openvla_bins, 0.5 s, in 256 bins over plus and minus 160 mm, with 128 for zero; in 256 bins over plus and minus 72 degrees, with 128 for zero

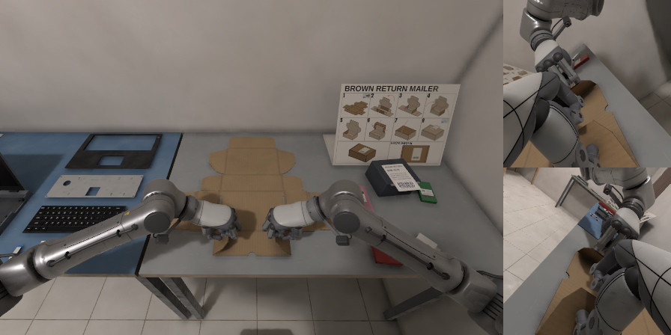R 64 201 653, -25 66 71, -97 -17 -18, 8, tips 15 22 122, 22 45 69, 6 47 80, -11 43 71. L -60 201 654, 25 66 70, -97 17 19, 10, tips 15 -20 122, 22 -45 69, 6 -47 80, -11 -43 71. Base. Head 0 47. Camera 659, 0 -68 -73

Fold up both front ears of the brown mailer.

118 140 139 128 121 134 18 128 128 128 128 128 128 128 128 128 128 128 128 138 140 139 128 134 121 23 128 128 128 128 128 128 128 128 128 128 128 128 128 128 128 128 128
